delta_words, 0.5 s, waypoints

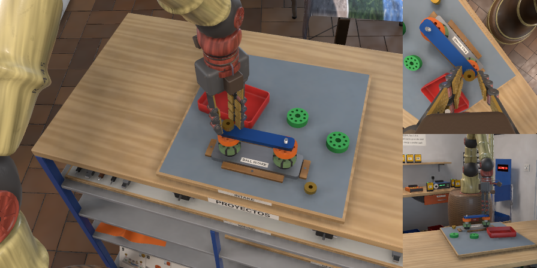R -15 735 622, 1 100 0, -85 1 -52, 33. Camera 868, -7 78 62, 100 9 0

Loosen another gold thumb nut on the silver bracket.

R up 1 cw 46 close 15
